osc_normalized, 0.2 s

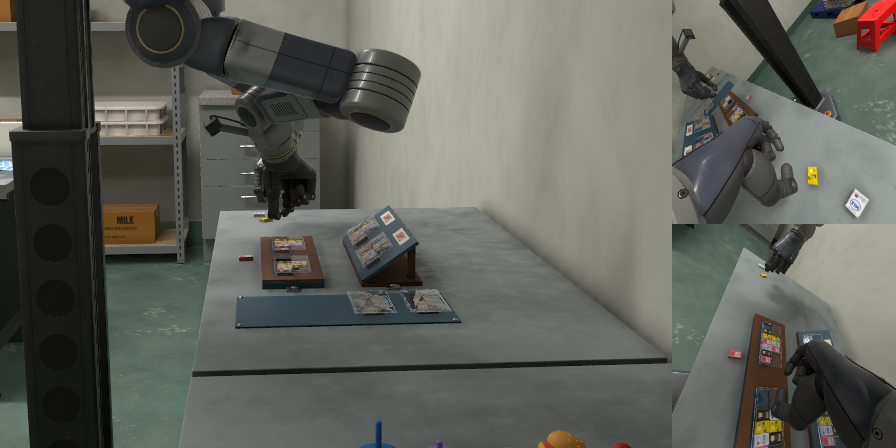R 240 82 86, 0 -1 -100, 40 91 0, 10, tips 17 29 107, 18 65 108, 6 43 74, -10 40 66, -22 39 59. L 222 487 45, 0 0 -100, 40 92 0, 10, tips 18 -29 106, 18 -65 107, 7 -43 74, -10 -40 66, -21 -39 59. Base. Camera 191 -1601 407, 8 98 -19, 100 -8 0

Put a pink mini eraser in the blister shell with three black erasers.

[-0.144, 0.190, -0.115, -0.003, -0.002, 0.306, 0.80, 0.000, 0.000, 0.000, 0.000, 0.000, 0.000, 0.000, 0.000, 0.000, 0.000, 0.000, 0.000, 0.000, 0.000, 0.000, -0.024, 0.266, -0.024, -0.012, 0.003, 0.311, 0.79, 0.000, 0.000, 0.000, 0.000, 0.000, 0.000, 0.000, 0.000, 0.000, 0.000, 0.000, 0.000, 0.000, 0.000, 0.000, 0.000, 0.000, 0.000]
